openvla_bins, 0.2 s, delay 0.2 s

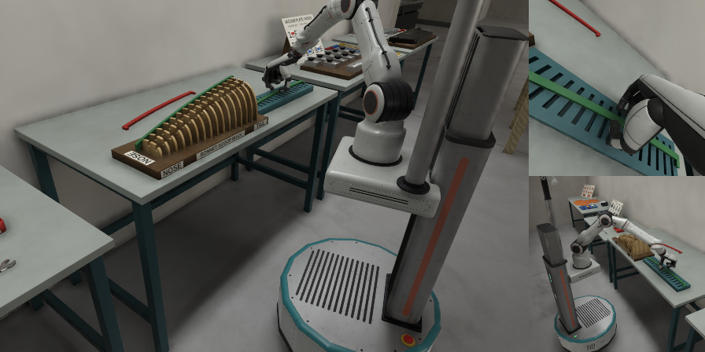R 59 -409 1746, -2 86 50, -83 -30 48, 13, tips 25 42 154, 25 92 157, 9 61 105, -14 57 94, -30 55 84. Base. Camera 1381, 6 -86 -51

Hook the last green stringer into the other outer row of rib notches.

128 130 129 128 128 128 25 128 128 128 128 128 128 128 128 128 128 128 128 128 128 128 128 128 128
